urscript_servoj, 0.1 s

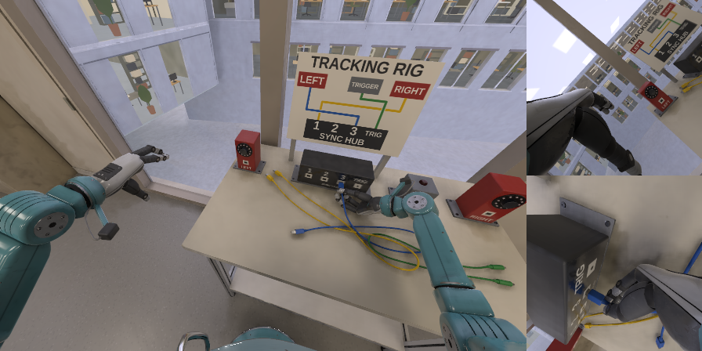R joints 17 24 5 81 69 -70 115, 546 -275 52, 63 78 0, 0 0 -100, 1, tips 15 38 125, 24 52 126, 6 56 125. L joints -1 39 11 135 40 -53 2, 468 287 218, 57 -10 -82, -76 32 -56, 96, tips 15 12 123, 21 -106 124, 4 -106 125. Torso joints 364. Base. Head 0 46. Camera 130 0 571, 70 0 -72, 0 -100 0
servoj([0.3008, 0.4213, 0.0905, 1.4198, 1.2094, -1.2285, 2.0062]) # right
rq_move(252) # right
set_thumb([0.015, 0.038, 0.125]) # right
set_index([0.024, 0.052, 0.126]) # right
set_middle([0.006, 0.056, 0.125]) # right
servoj([-0.0193, 0.6841, 0.1835, 2.3597, 0.7027, -0.9194, 0.0366]) # left
rq_move(0) # left
set_thumb([0.015, 0.012, 0.123]) # left
set_index([0.021, -0.106, 0.124]) # left
set_middle([0.004, -0.106, 0.125]) # left
set_torso([0.364])
set_base([0.000, 0.000, 0.0000])
set_head([0.0015, 0.8023])

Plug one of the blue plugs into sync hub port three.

servoj([0.3329, 0.4201, 0.0834, 1.3846, 1.2081, -1.2266, 1.9970]) # right
rq_move(255) # right
set_thumb([0.015, 0.043, 0.125]) # right
set_index([0.024, 0.051, 0.125]) # right
set_middle([0.006, 0.051, 0.125]) # right
servoj([-0.0151, 0.6835, 0.1792, 2.3564, 0.7009, -0.9201, 0.0366]) # left
